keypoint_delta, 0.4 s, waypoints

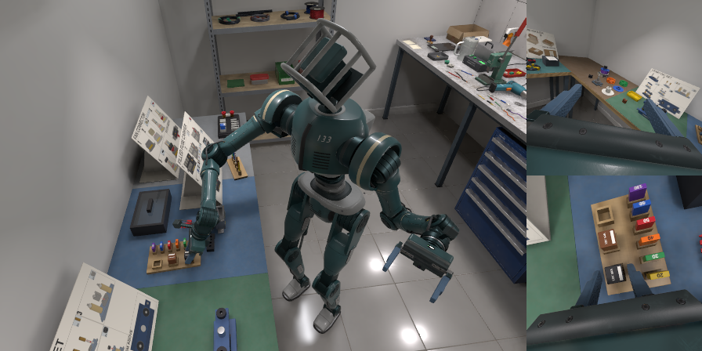R -317 980 701, -47 88 -8, -16 0 99, 46. L 334 718 420, -68 7 -73, -73 -5 68, 110. Base. Camera 1029, -3 65 76, 100 4 0

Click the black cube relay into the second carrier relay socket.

R500500500495499527504499474 B500500500
